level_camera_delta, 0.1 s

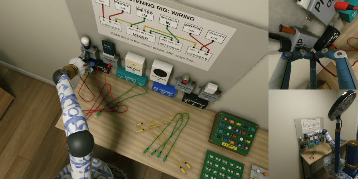R -240 1043 591, 25 65 72, -23 76 -61, 8, tips 0 -10 132, 12 6 133, -11 6 133. Base. Camera 1282, 1 93 38, 100 -1 0

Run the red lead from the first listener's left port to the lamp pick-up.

R500500500500500500492t500501500i489497492m511499493 B500500500
